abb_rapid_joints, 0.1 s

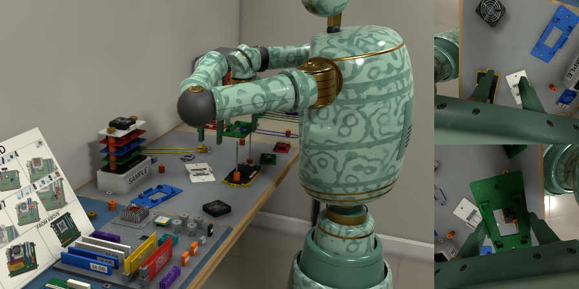R joints 89 8 -81 114 128 -125 57, 346 27 166, 0 1 -100, -100 -1 0, 75. L joints 92 51 -80 131 129 -119 30, 379 192 171, 1 1 -100, 100 0 1, 45. Torso joints 292. Base. Camera -209 1570 698, 36 -87 -34, -92 -38 1
T_ROB_R: MoveAbsJ [89.4,8.2,-80.7,113.6,127.9,-124.9,57.5], vmax, fine, tool0;
T_ROB_R: g_MoveTo 75.4;
T_ROB_L: MoveAbsJ [92.2,51.0,-80.2,130.6,129.4,-119.0,29.5], vmax, fine, tool0;
T_ROB_L: g_MoveTo 45.2;
Set_torso [291.8];
Set_base [0.0,0.0,0.0];

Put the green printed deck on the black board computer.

T_ROB_R: MoveAbsJ [88.9,6.8,-81.9,114.7,126.6,-123.7,59.3], vmax, fine, tool0;
T_ROB_R: g_MoveTo 69.4;
T_ROB_L: MoveAbsJ [92.2,50.9,-80.2,130.6,129.4,-119.0,29.6], vmax, fine, tool0;
Set_base [0.0,0.1,0.0];
